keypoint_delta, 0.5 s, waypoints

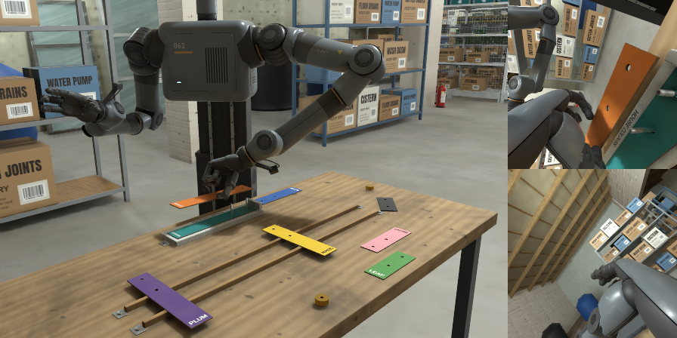R -458 160 1157, 32 -6 -95, -89 -36 -28, 96, tips 17 -13 122, 29 106 123, 6 107 125, -18 107 121. L -132 441 1233, -49 75 -44, 73 9 -68, 27, tips 17 -17 108, 27 -75 109, 6 -45 64, -14 -43 56. Base. Camera 525, -1 28 96, 100 2 0

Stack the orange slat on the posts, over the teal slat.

R500500500499500500499500500 L505506482493502513515505491t503486497i499514495m500500500r500500500 B500500500
